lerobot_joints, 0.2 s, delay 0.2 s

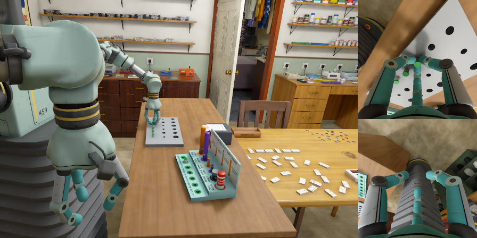R joints 134 61 -123 120 -103 104 1, 391 -321 303, 1 0 -100, -95 -32 -1, 43, tips 0 -29 147, 26 15 147, -25 15 146. L joints 67 98 -102 88 -102 65 58, 235 662 32, -1 0 -100, 4 100 0, 9, tips 0 13 145, 11 -6 145, -11 -6 145. Torso joints 477. Base. Camera 579 -617 592, -14 92 -37, 98 17 4
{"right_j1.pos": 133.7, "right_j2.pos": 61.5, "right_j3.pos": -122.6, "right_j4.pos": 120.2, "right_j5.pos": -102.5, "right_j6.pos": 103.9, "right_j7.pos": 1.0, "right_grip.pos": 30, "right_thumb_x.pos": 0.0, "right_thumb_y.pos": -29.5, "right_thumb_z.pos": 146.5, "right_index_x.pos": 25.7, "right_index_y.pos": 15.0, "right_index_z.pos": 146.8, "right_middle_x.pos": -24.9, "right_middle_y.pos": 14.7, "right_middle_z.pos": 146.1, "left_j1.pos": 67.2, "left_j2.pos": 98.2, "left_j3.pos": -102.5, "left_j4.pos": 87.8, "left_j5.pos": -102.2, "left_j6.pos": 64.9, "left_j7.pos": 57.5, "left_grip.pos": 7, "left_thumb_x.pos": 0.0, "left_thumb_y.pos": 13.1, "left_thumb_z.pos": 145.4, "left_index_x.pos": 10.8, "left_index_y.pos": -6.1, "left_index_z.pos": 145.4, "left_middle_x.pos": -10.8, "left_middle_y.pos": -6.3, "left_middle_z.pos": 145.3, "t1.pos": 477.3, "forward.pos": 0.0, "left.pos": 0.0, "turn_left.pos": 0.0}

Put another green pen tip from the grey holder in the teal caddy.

{"right_j1.pos": 133.7, "right_j2.pos": 61.5, "right_j3.pos": -122.6, "right_j4.pos": 120.2, "right_j5.pos": -102.5, "right_j6.pos": 103.9, "right_j7.pos": 1.0, "right_grip.pos": 30, "right_thumb_x.pos": 0.0, "right_thumb_y.pos": -29.2, "right_thumb_z.pos": 146.5, "right_index_x.pos": 25.9, "right_index_y.pos": 15.2, "right_index_z.pos": 146.9, "right_middle_x.pos": -25.0, "right_middle_y.pos": 14.9, "right_middle_z.pos": 146.1, "left_j1.pos": 67.4, "left_j2.pos": 98.9, "left_j3.pos": -101.3, "left_j4.pos": 88.2, "left_j5.pos": -102.9, "left_j6.pos": 66.5, "left_j7.pos": 56.9, "left_grip.pos": 0, "left_thumb_x.pos": 0.0, "left_thumb_y.pos": 9.3, "left_thumb_z.pos": 143.2, "left_index_x.pos": 4.6, "left_index_y.pos": -3.0, "left_index_z.pos": 142.2, "left_middle_x.pos": -4.9, "left_middle_y.pos": -3.1, "left_middle_z.pos": 142.1, "t1.pos": 477.3, "forward.pos": 0.0, "left.pos": -0.1, "turn_left.pos": 0.0}
